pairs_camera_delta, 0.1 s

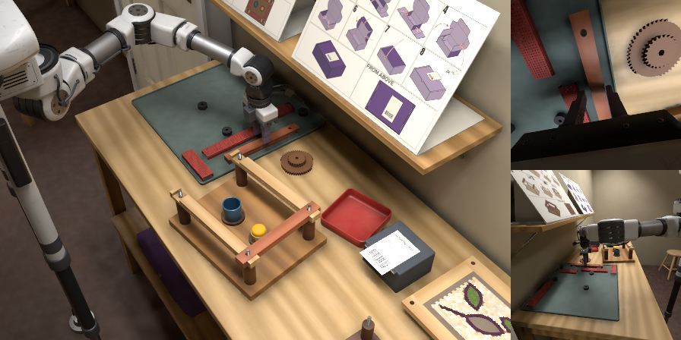R 17 -100 1766, 4 70 71, 53 58 -61, 36. Base. Camera 2018, -4 -71 -70

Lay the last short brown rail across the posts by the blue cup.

position x=+2 y=+14 z=+13 rotation rx=+0.0 ry=+0.3 rz=+0.4 | base forward=+0 left=+0 turn_left=+0.0
